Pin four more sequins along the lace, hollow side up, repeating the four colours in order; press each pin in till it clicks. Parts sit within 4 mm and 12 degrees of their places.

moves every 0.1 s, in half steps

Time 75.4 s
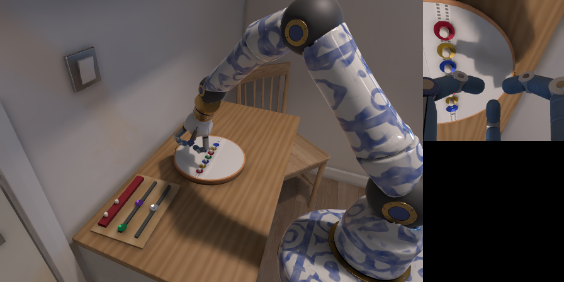C535 R483633431471592528431460560025t500480633i518510632m482510632e542523367

R430500424518486528500
R430500426510486520500
R428500426501486510500
R426500427492486494500
R424500425485484483500
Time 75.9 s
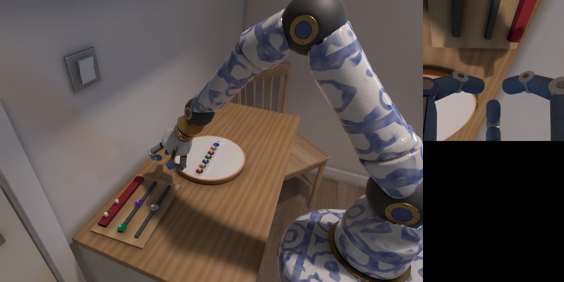C535 R464633411456585528430448549025t500479633i518510632m482510632e538522360

R426500427484484478500
R427502431483486476500
R424508427484486473500
R427516429486486473500
R432526433488486470500
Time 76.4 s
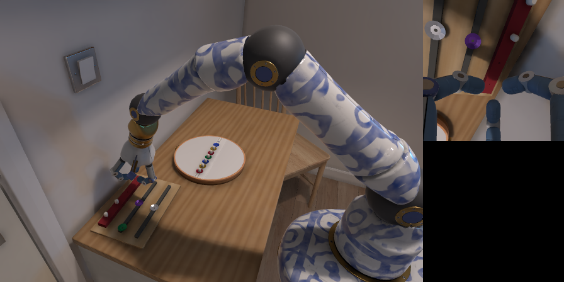C535 R445635391475596510414473544025t500479633i518510632m482510632e522535351

R441532443490488472500
R456534460494490477500
R473528476495492483500
R489516491495494491500
hold
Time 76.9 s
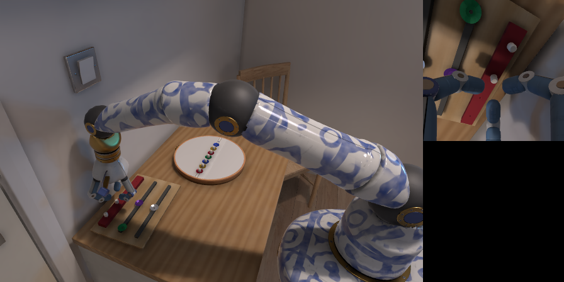C535 R436643382494600503408493538025t500480633i518510632m482510632e511554351

hold
R500498500
R500502500t500503500i498499500m502499500
R498514501t500502499i498499499m502499499
R496528499t500504498i495498497m505498497
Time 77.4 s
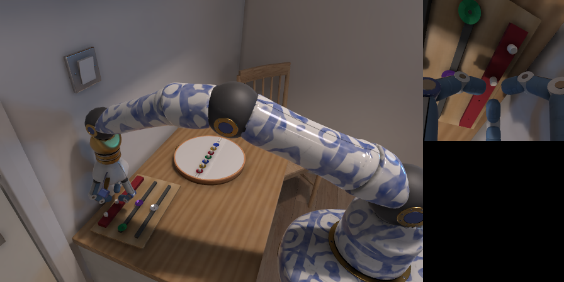C535 R435645381494600502408493538021t500482632i516509632m484509632e511555351

R496532501t500500499i499500500m501500500
R498526501t500501499i498499499m502499499
R500516500t500500501i500500502m500500502
Ri499499500m501499500
Rt500502499i497498498m503498498
Rt500500501i500500501m500500501
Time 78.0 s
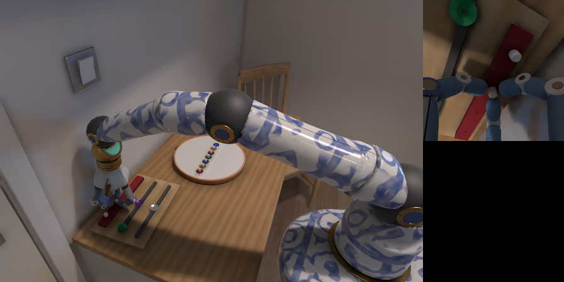C535 R435650381493600502408493538015t500483631i513508631m487508631e510558352

Rt500502501i499499501m501499501
Rt500504501i498499502m502499502
Ri496498500m504498500
Rt500505500i496498500m504498500
Rt500505500i496497500m504497500
Rt500499500i496497500m502499500
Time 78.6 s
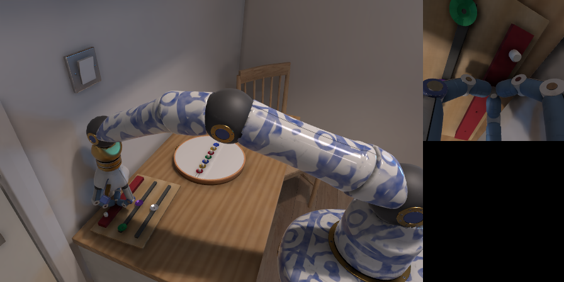C535 R435650381493600502408493538008t500488633i510506633m490506633e510558352

Rt500502498i497498497m503498497
Rt500505495i493496493m507496493
Rt500509494i490495491m510494491
Rt500507495m509495493
Ri491496494
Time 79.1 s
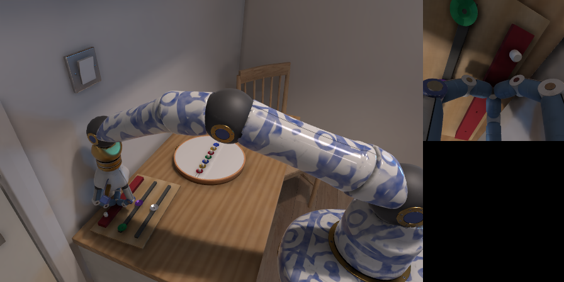C535 R435650381493600502408493538005t500489632i509505631m491505631e510558352

hold
hold
R500484500
R502470501
R511458511502504508500
R525454524504506514500e532428487
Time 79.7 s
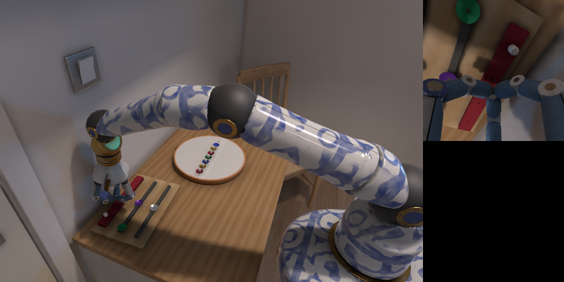C535 R436645382491600503408491539005t500489631i509505631m491505631e511553352

R544450542508510521500
R561452556509512527500
R572464568512514528500
R575476571514514527500
R576488573516514527500
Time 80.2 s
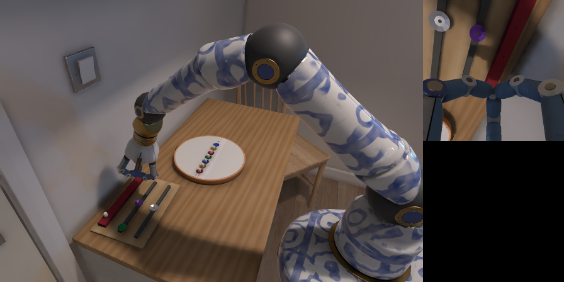C535 R450634398469594514418467546005t500489631i509505631m491505631e527530352

R578494574515514525500
R578498574516514522500
R576502575518514520500
R576502573513516511500
R574500575504516499500
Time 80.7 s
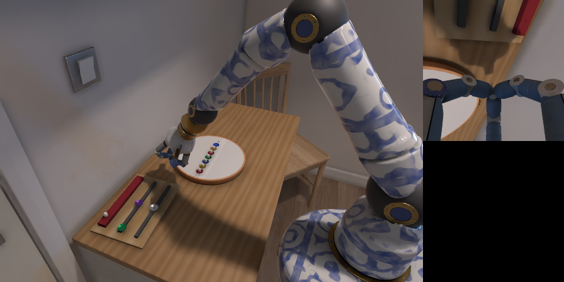C535 R470633418456584532432445550005t500489631i509505631m491505631e542521364

R570498576494514485500m508494494
R571500578485514477500
R570500576480514472500
R571502578478514473500
R570508576477514475500
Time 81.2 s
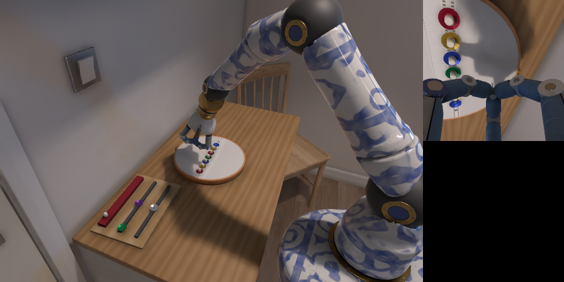C535 R490634438476594524431466564005t500489631i509505631m491505631e542525370

R570516576477514475500
R565528572475514476500
R556536562473514478500
R539536543477512483500
R524530527484508488500
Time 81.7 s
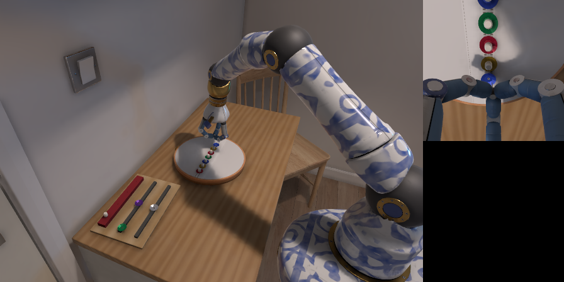C535 R506641454497600504436496577005t500489631i509505631m491505631e539541387

R511520511492504494500
R503512503
R500506500
R498502499
hold
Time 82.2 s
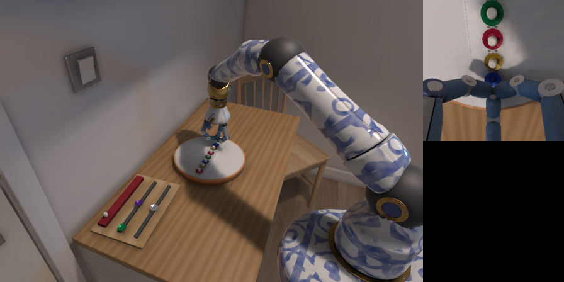C535 R507644456500600500437500578005t500489631i509505631m491505631e539545390

R500500500
hold
hold
R500504500
R498508501
R498510501
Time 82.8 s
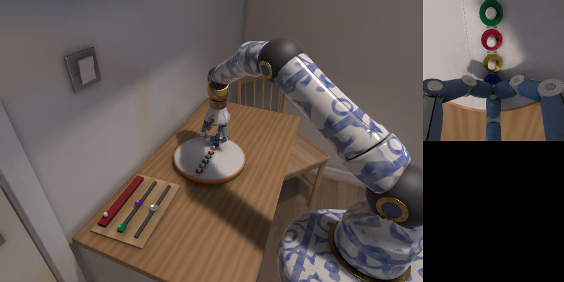C535 R507646456500600500437500578005t500489631i509505631m491505631e538546390

R500508500
R502508499
R502508499
R500510500
R500512500
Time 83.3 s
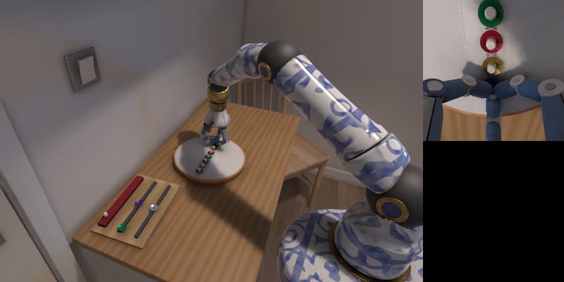C535 R507648456500600500437500578005t500489631i509505631m491505631e538547391

R502510499
hold
hold
Rt500505496i494497496m506495496
Rt500502499i498499499m502498499
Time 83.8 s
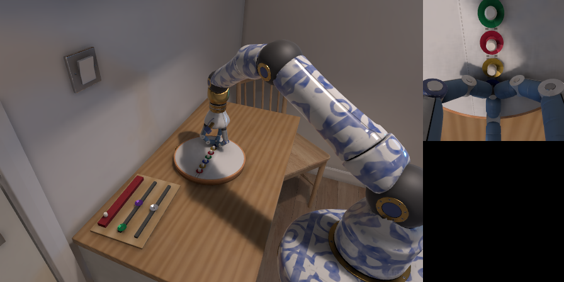C535 R507649456500600500437500578005t500489631i509505631m491505631e538547391

Rt500499500i501500500m499500500
Rt500499500i501501500m499501500
Rt500498500i501501500m498501500
Rt500498500i501501500
Ri501501500
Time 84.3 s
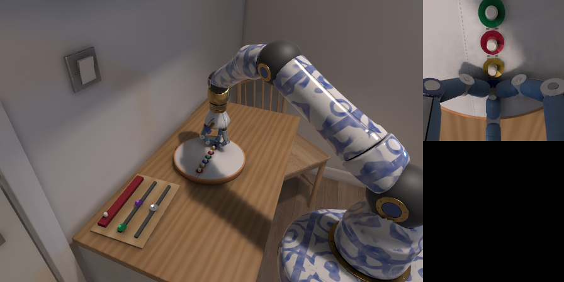C535 R507649456500600500437500578010t500486632i511506631m489506631e538548391

Ri501501500
R500498500
R500488500i501501500m499501500
R499478498i501501501
R499474498t500499501i502501501m498501501
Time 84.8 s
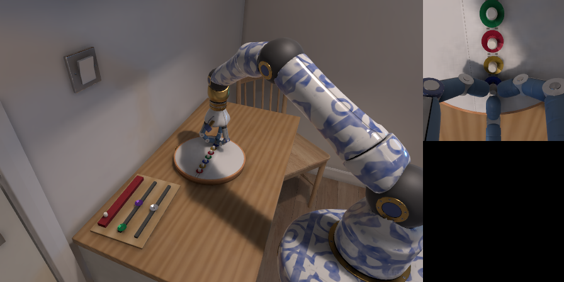C535 R507646455500600500437500578012t500486632i512507632m488507631e538546390

R500476500
hold
hold
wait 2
Rt500503500i498499500m502499500
Rt500505500i496498500m504498500
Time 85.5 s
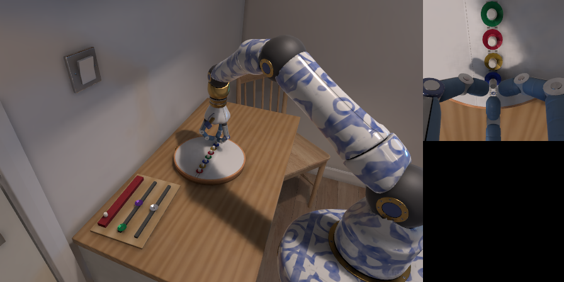C535 R507644456500600500437500578013t500486633i513507632m488507632e539545390

Rt500505500
Rt500505500i496498500m504498500
Rt500505500i496497500m504498500
Rt500505500i496497500m504498500
Rt500504500i496497500m504498500
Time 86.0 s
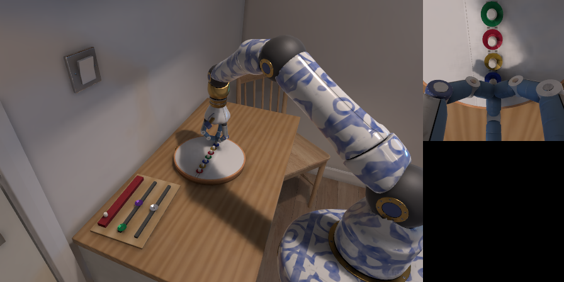C535 R507644456500600500437500578000t500493633i507505633m493505633e539545390

R500506500t500501499i499499499m501499499
R500512500t500503497i496498497m504497497
R500516500t500504497
R502516499t500504498
R502518499t500506497i494496496m506496496
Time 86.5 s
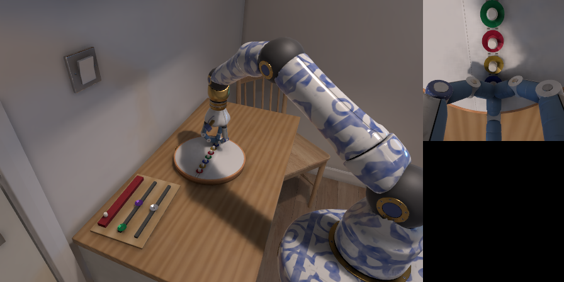C535 R508647455500600500437500578000t500493633i507505633m493505633e538546390

R500520500t500505497
hold
hold
R499498498t500503498i496497497m504497497
R497480495500500500500t500496500i503501499m498501499
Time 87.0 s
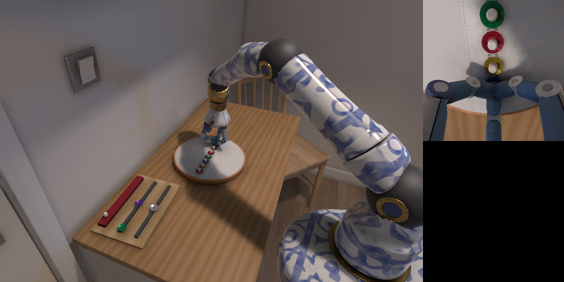C535 R507647455500600500437500578000t500493633i507505633m493505633e538546390

R485458477505500505500t500487502i510505500m490505500
R473444455513500509500t500485500i512507500m488507500e499434442
R459448432519500516500t500488500e499420421
R447460417522500519500e508420413
R442472408523500523500e513430418
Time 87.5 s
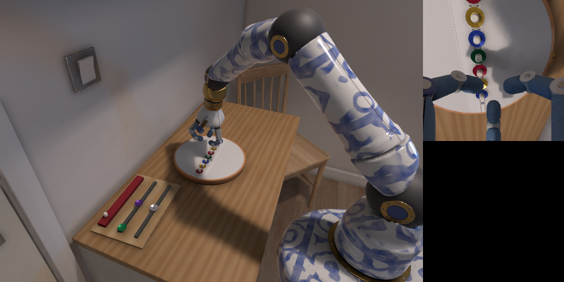C535 R497635440487598515438480576028t500478633i519511632m481511632e539530375

R441484406521500525500
R441494406518500528500
R440498407516498529500
R440500408512496530500
R440500407510496530500
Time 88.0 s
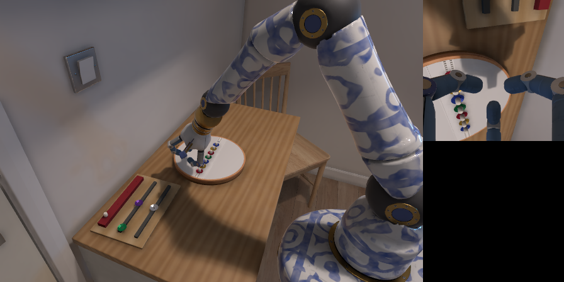C535 R480633416462588529446454571029t500477633i519511633m481511633e544519361

R442500408502498522500
R440500408493498512500
R436500410482496496500
R435500412477496483500
R432498411477498477500
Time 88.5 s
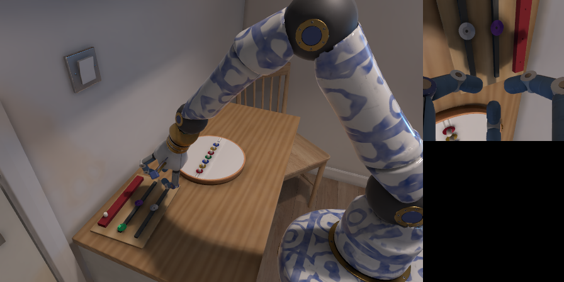C535 R464634391462591518445462574029t500477633i519511633m481511633e538519349

R435500412481498474500
R437508411482498472500
R437516413483498469500
R440528417485500469500
R447536427488500470500
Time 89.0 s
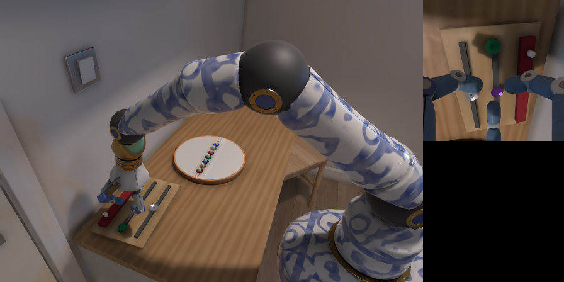C535 R448638368488599503438490578029t500477633i519511633m481511633e521534335

R463538448491500475500
R477532469495500481500
R488518487497500490500
hold
hold
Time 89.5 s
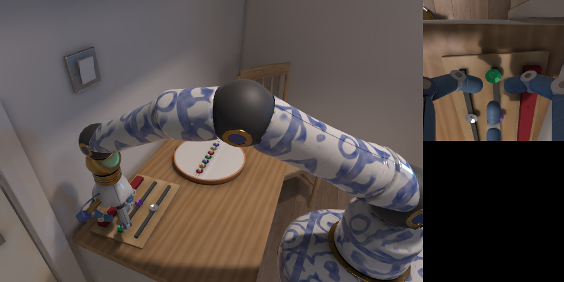C535 R444644362500600500437500578029t500477633i519511633m481511633e512547334

hold
hold
R500514500
R499528498
R500536500
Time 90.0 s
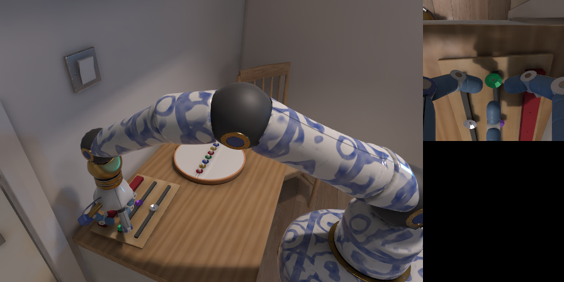C535 R444647362500600500437500578029t500477633i519511633m481511633e512548335

R498534501
R500528500
R500518500
R500508500
hold
Rm499500501
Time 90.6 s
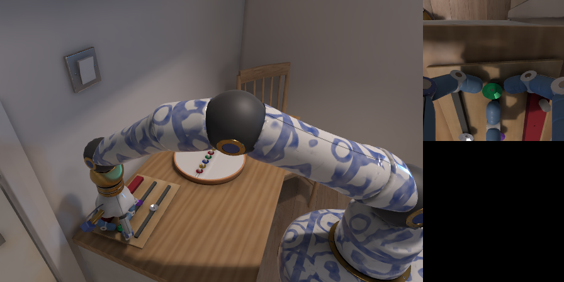C535 R444652362500600500437499578029t500477633i519511633m481511632e510551335

hold
Rt500504500i498498500m501499501
Rt500506500i496497500m503498501
hold
Rt500504500i496498500m504498501
Rt500504500i496498500m504498500
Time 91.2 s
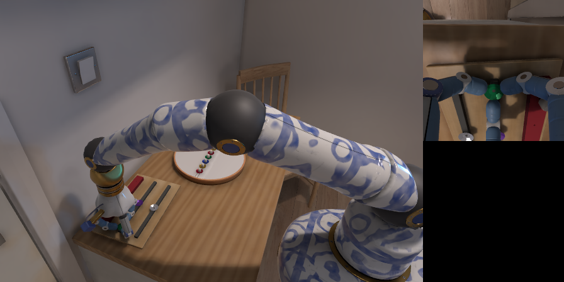C535 R444652362500600501437499578020t500483633i515509633m483509632e510551335

Ri496498500m504498500
Rt500500499i499499499m501500499
Rt500501498i496497497m504498498
Rt500502497i495497496m504497497
Rm504498498
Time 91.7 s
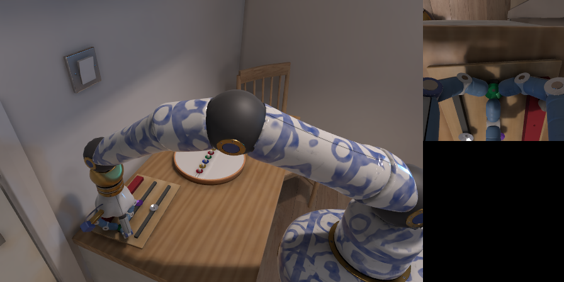C535 R444652362499600500437499578016t500484631i513508631m485508631e510551335

R502504499t500502499i497499498
hold
Ri497498499
R500502500
R500492500
